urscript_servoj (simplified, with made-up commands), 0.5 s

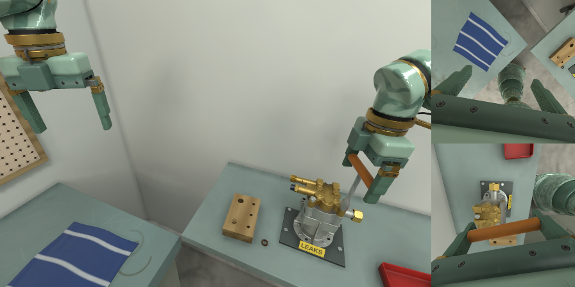R joints 112 66 -93 106 -123 123 103, 441 -353 1116, 0 0 -100, -96 26 0, 104. L joints 133 33 -110 77 161 -122 83, 516 221 1239, 0 0 -100, 0 -100 0, 110. Torso joints 355. Base. Camera 149 -10 1413, 84 -9 -54, -11 -99 0
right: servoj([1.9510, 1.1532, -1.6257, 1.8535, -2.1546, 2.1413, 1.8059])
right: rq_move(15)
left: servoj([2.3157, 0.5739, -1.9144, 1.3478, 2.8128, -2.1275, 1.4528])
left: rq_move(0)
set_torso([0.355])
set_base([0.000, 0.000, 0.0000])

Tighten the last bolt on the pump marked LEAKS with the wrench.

right: servoj([1.9374, 1.1542, -1.6077, 1.8504, -2.1672, 2.1543, 1.9361])
right: rq_move(39)
